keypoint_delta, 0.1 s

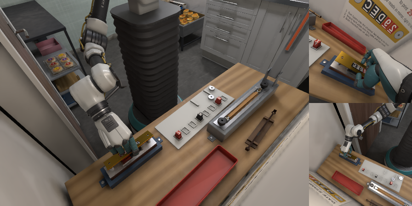R -111 482 254, 19 97 -16, 60 -24 -76, 19, tips 17 23 107, 17 69 108, 6 45 63, -10 43 56, -22 42 50. Base. Camera 551, -6 73 68, 100 8 0

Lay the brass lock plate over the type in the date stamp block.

R504500498502498488484506511t500508497i501492497m500500500r500500500l500500500 B500500500
